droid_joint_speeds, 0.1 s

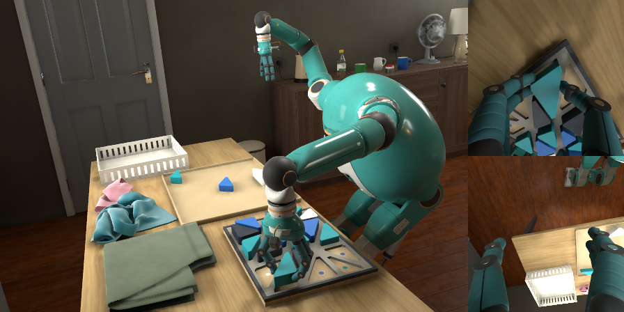R joints 84 131 -14 108 -44 116 120, 299 -400 1093, 0 0 -100, 0 100 0, 126, tips 0 -75 146, 12 74 147, -12 74 147. L joints 110 92 -92 49 -69 85 -53, 522 635 815, -1 -2 -100, 84 -54 0, 35, tips 0 27 145, 12 -24 146, -12 -26 147. Torso joints 319. Base. Camera 717 1387 1361, -13 -94 -33, -98 16 -9

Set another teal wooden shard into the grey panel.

[0.01, 0.01, -0.01, 0.01, 0.00, 0.00, 0.00, 0.00, 0.000, 0.000, 0.000, 0.000, 0.000, 0.000, 0.000, 0.000, 0.000, -0.06, -0.01, 0.00, 0.02, 0.03, -0.06, 0.00, 0.84, 0.000, 0.000, 0.000, 0.000, 0.000, 0.000, 0.000, 0.000, 0.000, 0.000, 0.000, 0.000, 0.00]
